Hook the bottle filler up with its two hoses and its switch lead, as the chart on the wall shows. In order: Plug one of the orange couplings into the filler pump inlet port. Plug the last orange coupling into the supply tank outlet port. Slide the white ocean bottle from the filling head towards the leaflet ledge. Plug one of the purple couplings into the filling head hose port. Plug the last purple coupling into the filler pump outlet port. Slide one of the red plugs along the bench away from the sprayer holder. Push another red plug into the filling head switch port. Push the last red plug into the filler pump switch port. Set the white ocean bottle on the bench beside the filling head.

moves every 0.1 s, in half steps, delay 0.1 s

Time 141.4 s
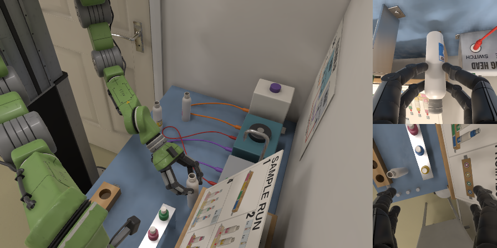C546 R474649290506600501579496439126t518426647i518574647m482574647r482426647e425612346 L513684368564556447564500577022t519519646i518481646m482482646r482520646e437646470

L527456559
L532474569
L535486574
L535498574
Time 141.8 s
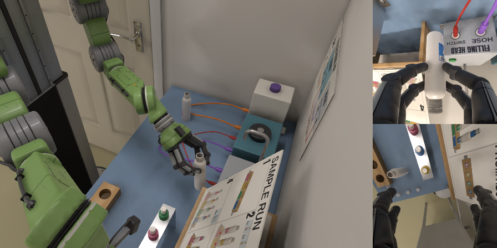C546 R474649290506600501579496439126t518426647i518574647m482574647r482426647e425612346 L519675379564556447564500577022t519519646i518481646m482482646r482520646e434645476

L532510571
L524536552
L513558530
L503566514
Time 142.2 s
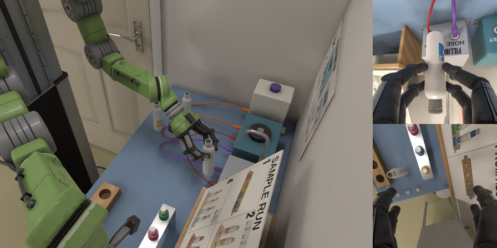C546 R474648290506600501579496439126t518426647i518574647m482574647r482426647e425612346 L526677393564556447564501577022t519519646i518481646m482482646r482520646e430645480

L501558506
L498548502
L498538502
L497526503
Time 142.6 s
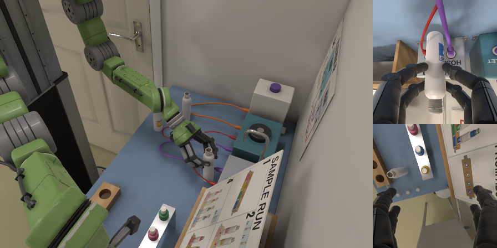C546 R474649290506600501579496439126t518426647i518574647m482574647r482426647e425612346 L526690394564556447564500577022t519519646i518481646m482482646r482520646e430646480

L497516503
L498508502
hold
L498500502
